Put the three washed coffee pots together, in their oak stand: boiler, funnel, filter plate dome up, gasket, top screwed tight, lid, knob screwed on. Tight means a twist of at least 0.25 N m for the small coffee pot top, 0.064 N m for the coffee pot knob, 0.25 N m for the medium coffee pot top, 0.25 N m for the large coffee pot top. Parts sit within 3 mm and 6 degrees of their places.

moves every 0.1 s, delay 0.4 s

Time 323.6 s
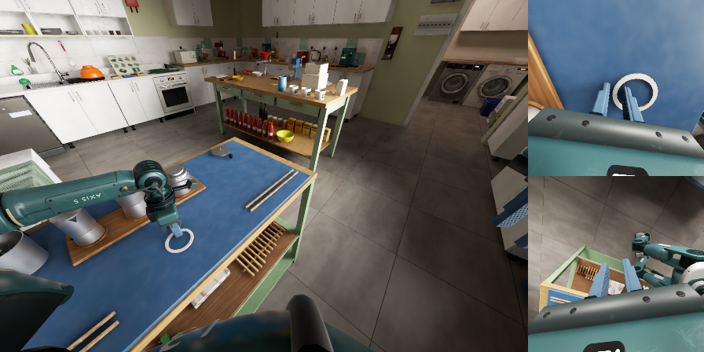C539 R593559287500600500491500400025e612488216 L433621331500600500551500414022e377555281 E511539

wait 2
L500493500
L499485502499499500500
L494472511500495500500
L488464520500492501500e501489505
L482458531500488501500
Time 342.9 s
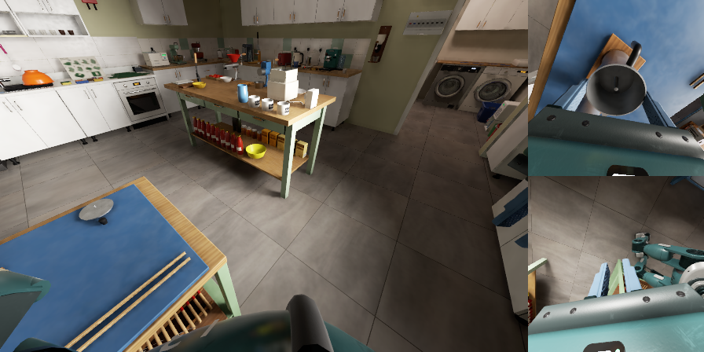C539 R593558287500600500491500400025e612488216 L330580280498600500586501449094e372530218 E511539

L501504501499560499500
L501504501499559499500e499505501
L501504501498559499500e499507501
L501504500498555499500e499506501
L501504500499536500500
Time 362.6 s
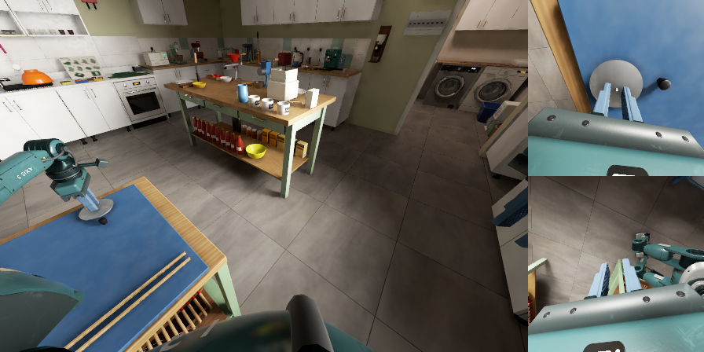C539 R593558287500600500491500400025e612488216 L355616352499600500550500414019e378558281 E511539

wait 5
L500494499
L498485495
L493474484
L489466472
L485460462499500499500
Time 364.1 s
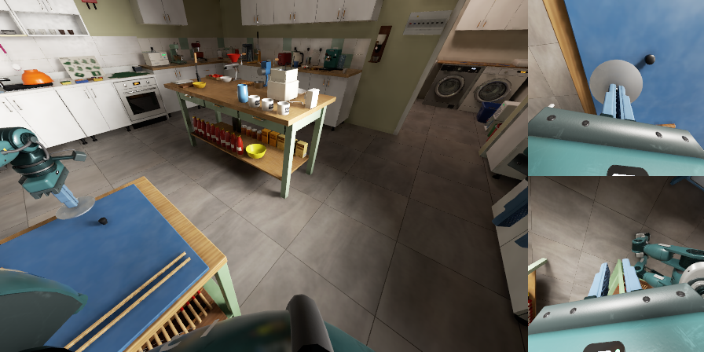C539 R593558287500600500491500400025e612488216 L350602342499600500550501413004e371548270 E511539

L481460456
L483466457
L481477454499501500500
L479489450
L477496445500501500500
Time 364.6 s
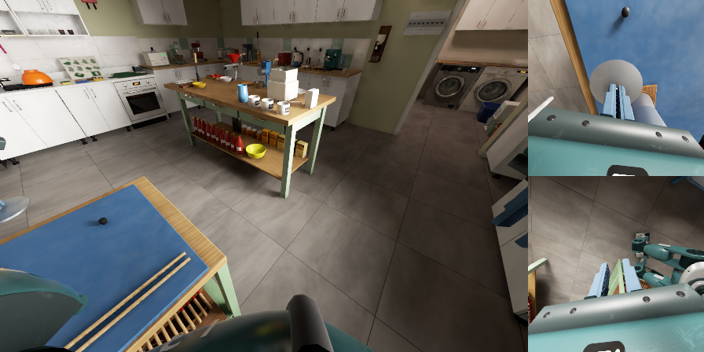C539 R593558287500600500491500400025e612488216 L339576316500600500548501413004e369525245 E511539

L478498444e508497465
L481501451500501500500
L485503462
L490504476
L495504487
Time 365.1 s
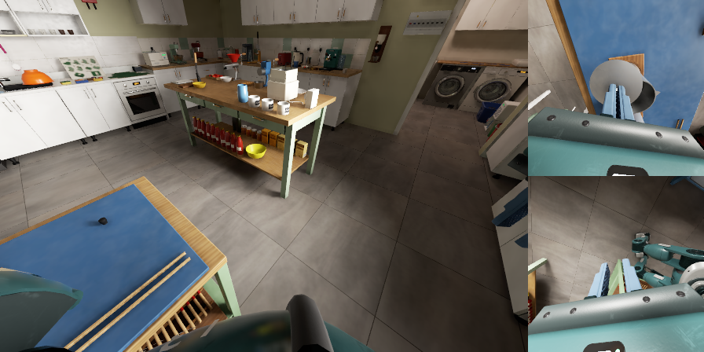C539 R593558287500600500491500400025e612488216 L330568292499600500547500412004e372518230 E511539

L498503495
L499501499
hold
hold
hold
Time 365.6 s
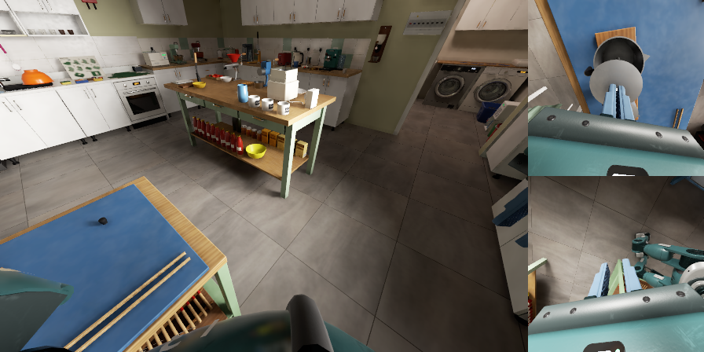C539 R593558287500600500491500400025e612488216 L323570275499600500547500411004e374518220 E511539

L504500503
L509501507
L514501510
L516501512
L513501509
L508502505
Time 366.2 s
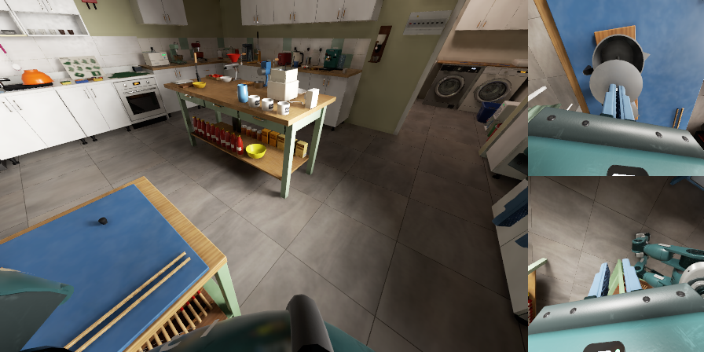C539 R593558287500600500491500400025e612488216 L323570275499600500547500411004e374518220 E511539

L504505502
L501508501
L500510500
L500510500
L500506500
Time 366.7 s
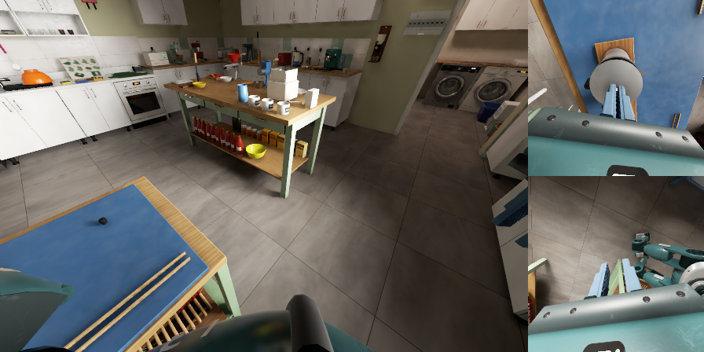C539 R593558287500600500491500400025e612488216 L329571279499600500546500411004e375517219 E511539

hold
hold
L500501500500500500513
hold
hold
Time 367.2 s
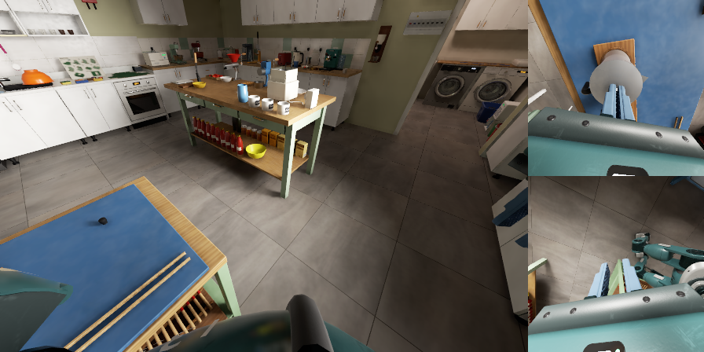C539 R593558287500600500491500400025e612488216 L330575280499600500547500412004e375519219 E511539

hold
L500499500
L500493500
L500486501500499500500
L503482504500496500500
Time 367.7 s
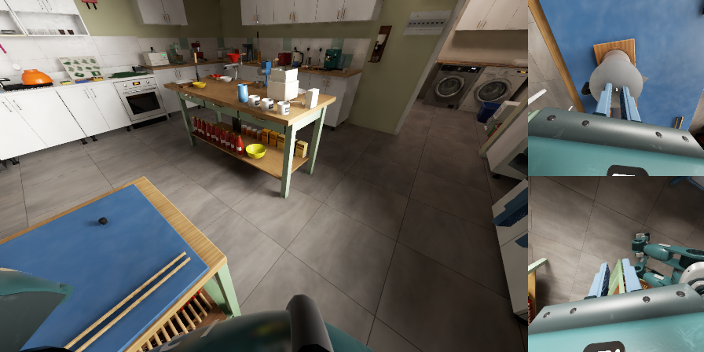C539 R593558287500600500491500400025e612488216 L330575280499600500547500411017e375519219 E511539

L506481510500492500518
L511488518499484500500
L517498527500477500500
L523508535500470500500e495500518
L526516540500465500500e493503522
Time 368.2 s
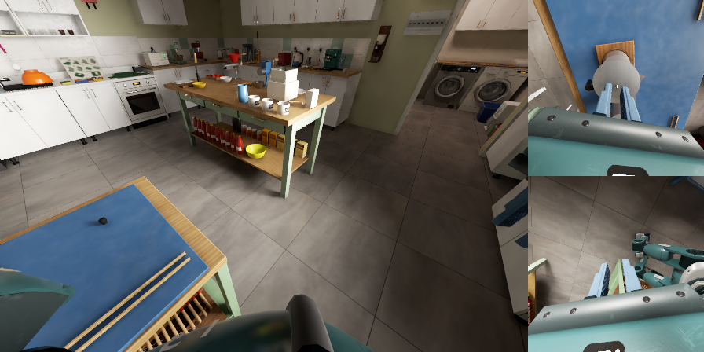C539 R593558287500600500491500400025e612488216 L331569281499600500550501413017e375517220 E511539

L528527543500462500500
L528534543501462500500
L528537542501462501500
L528538543500461501500
L528539543500461500500
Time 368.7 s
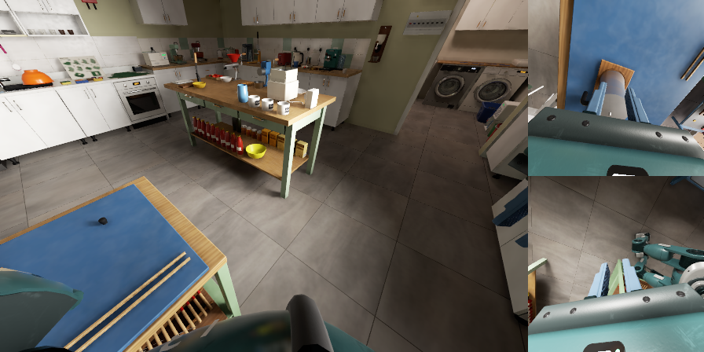C539 R593558287500600500491500400025e612488216 L341572298500600499586500449035e373516228 E511539

L528539543501462500500
L527537542501462501500
L526536541501463501500
L523531535501469500500
L518524528501476500500
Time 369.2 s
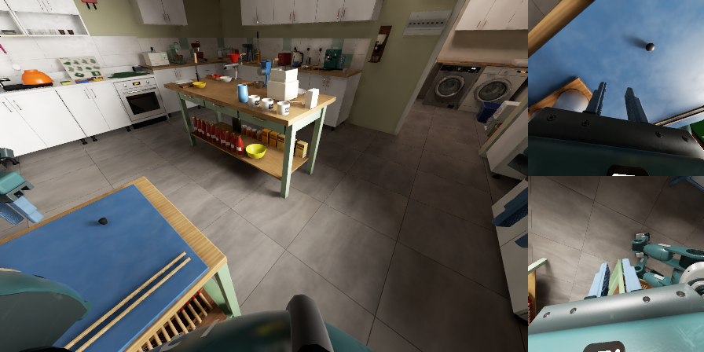C539 R593558287500600500491500400025e612488216 L357592320500600499599500516035e369523246 E511539

L511515517500484500500
L506508510500491500500
L502503504
hold
hold
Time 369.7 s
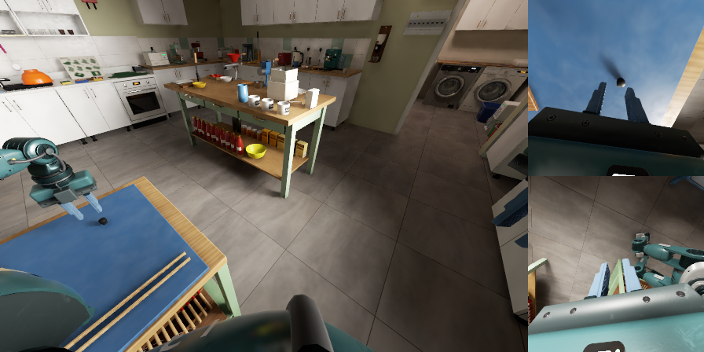C539 R593558287500600500491500400025e612488216 L369608339501600500575499566035e369542263 E511539

hold
hold
L501506498
L502511497
L502516497500499501500
L501517499
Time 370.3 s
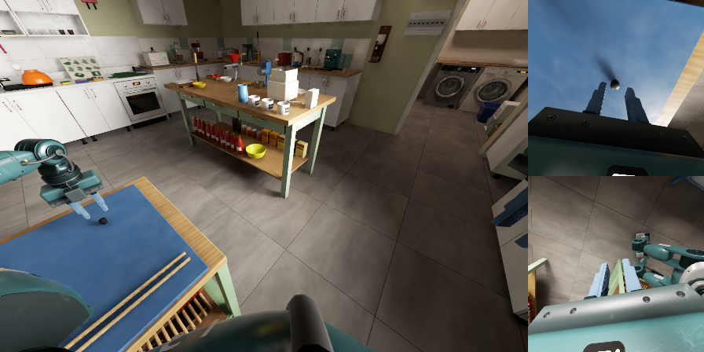C539 R593558287500600500491500400025e612488216 L369609340501600500572500570035e370546266 E511539

L501515499500500500500
L500509500
L500504500
hold
hold
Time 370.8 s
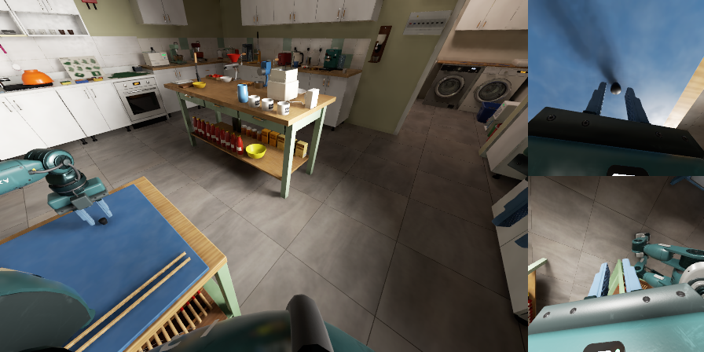C539 R593558287500600500491500400025e612488216 L370616339500600500571500570035e370546265 E511539

L500500500500500500466
hold
hold
hold
hold
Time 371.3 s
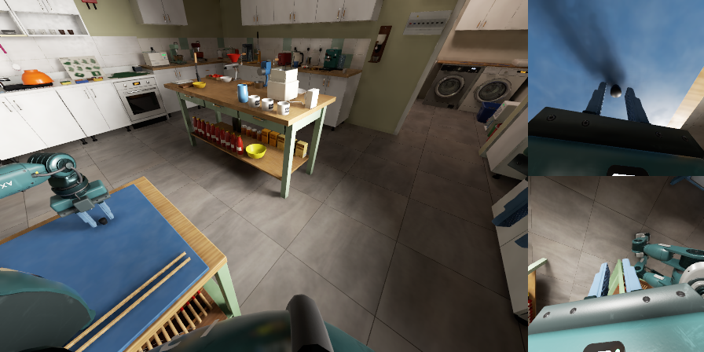C539 R593558287500600500491500400025e612488216 L370618339500600500571500570029e370547266 E511539

hold
L499493498500498500500
L496485495500495500500
L490475485500486500500
L484468475500475500500
L478462465500467500500e498454468
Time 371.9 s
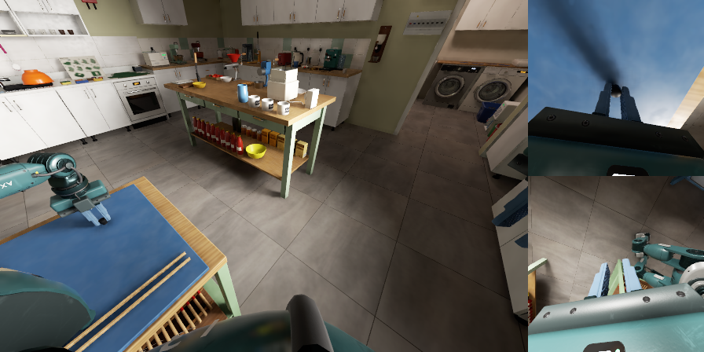C539 R593558287500600500491500400025e612488216 L370618339500600500571500570018e370547266 E511539

L475459461500463500500e502454464
L473458459500460500500e505459465
L472458458499459500500
L473459459499460500500
L473458459500460500500
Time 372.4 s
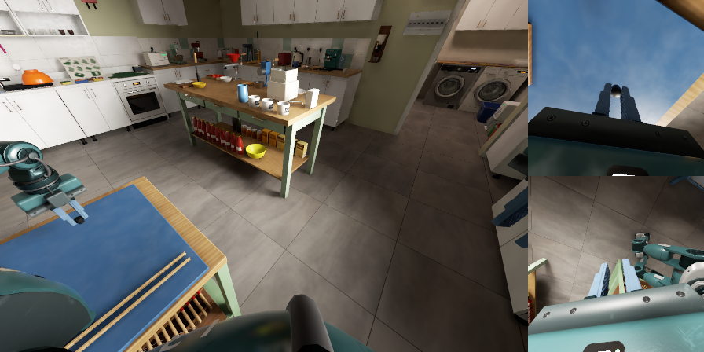C539 R593558287500600500491500400025e612488216 L362602327500600501538500593018e369527252 E511539

L473458458500460500500
L473461458499460500500
L472467458499459500500
L473477460500460500500e512487482
L476487464500465500500e508493486
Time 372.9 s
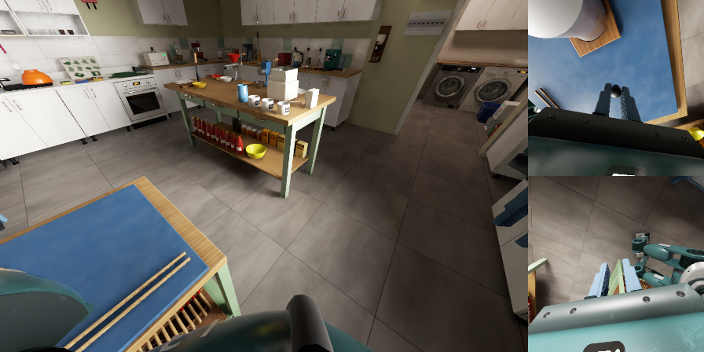C539 R593558287500600500491500400025e612488216 L349582307500600501472499596018e373512238 E511539

L482497472499473500500
L488502482499482500500
L493504490500490500500
L497503496500496500500
hold
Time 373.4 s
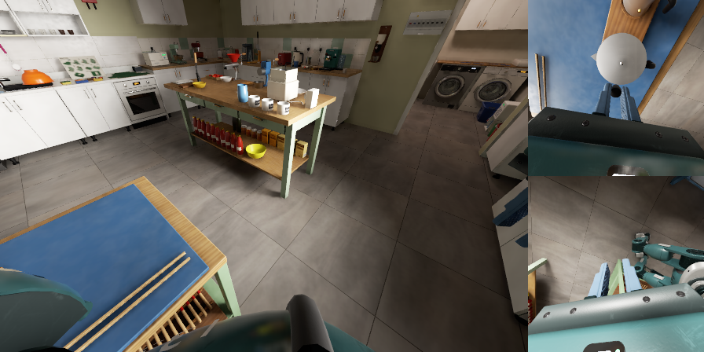C539 R593558287500600500491500400025e612488216 L335567286500600501416500553018e380502227 E511539

hold
hold
hold
L497501498
L495503496
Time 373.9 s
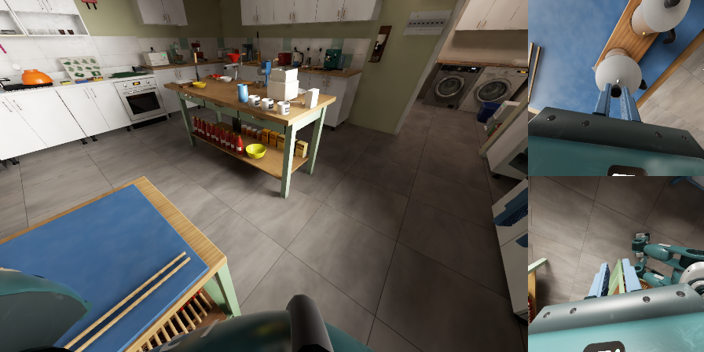C539 R593558287500600500491500400025e612488216 L331568281500600500407500537018e381502225 E511539

L496505496
L498507499
L500509500
L500510500
L500507500
hold
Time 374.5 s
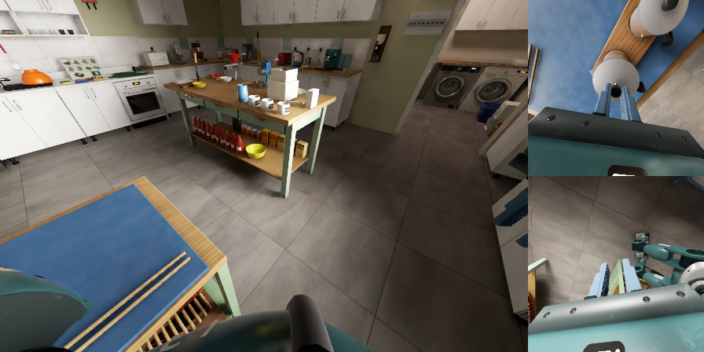C539 R593558287500600500491500400025e612488216 L330570280500600500407500537018e380503225 E511539

hold
hold
L500503500500523500500
L500504501500546500500
L500504501500556500500e493516492
L501504501500557500500e494516492
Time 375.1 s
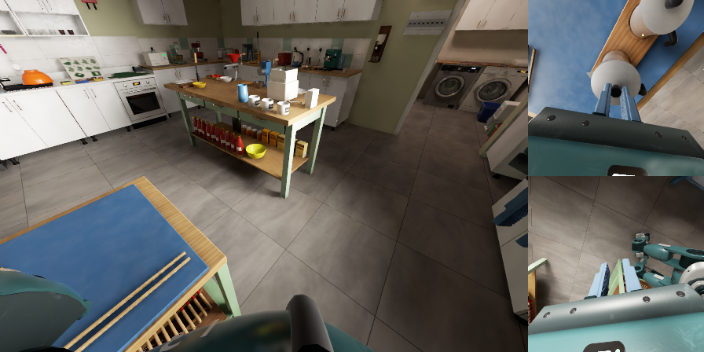C539 R593558287500600500491500400025e612488216 L330572280500600500407500537018e380503225 E511539

L501504501500557499500e495515493
L501504500500557499500e495514495
L501504500500558499500e495514495
L501504500500557499500
L501504500500557499500
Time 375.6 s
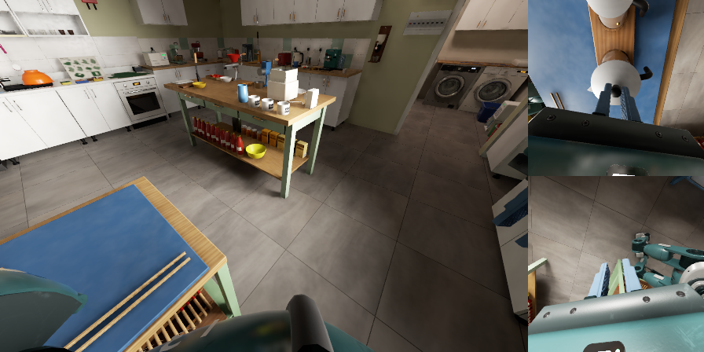C539 R593558287500600500491500400025e612488216 L330572280499600501456499590018e378509222 E511539

L501504500500557499500
L501504500499558499500
L501504499499557499500e497512497
L501504499500557499500e497513496
L501504499500557499500e497511498
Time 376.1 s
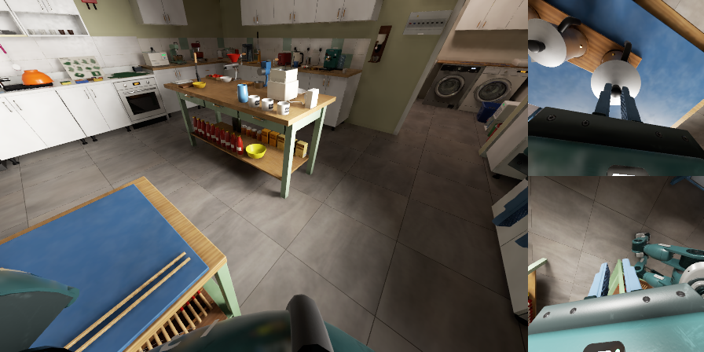C539 R593558287500600500491500400025e612488216 L330572280500600501562499578018e375516220 E511539

L500504499499557499500e498509499
L500504499499558499500e498509499
L500504499500557499500e498508499
L499504499500557500500e498508499
L499504499499557500500e498508500
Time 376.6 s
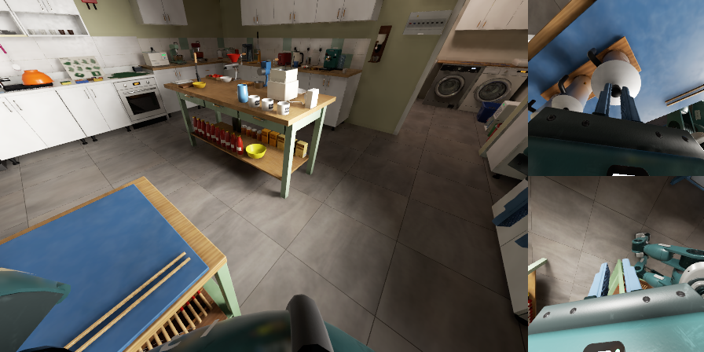C539 R593558287500600500491500400025e612488216 L330572280500600501600500497018e374520219 E511539

L499504499499557500500e498508500
L499504499499557499500e498506501
L499504500500558499500e498506501
L498504500500557500500e498505501
L498504500500554500500e498506501
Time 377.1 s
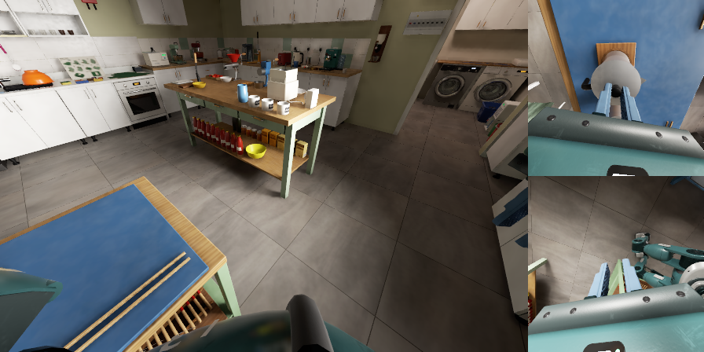C539 R593558287500600500491500400025e612488216 L330572280500600501539501408018e373525218 E511539

L499504500499534500500
L499503500499513500500
hold
L499503501500501500500
hold
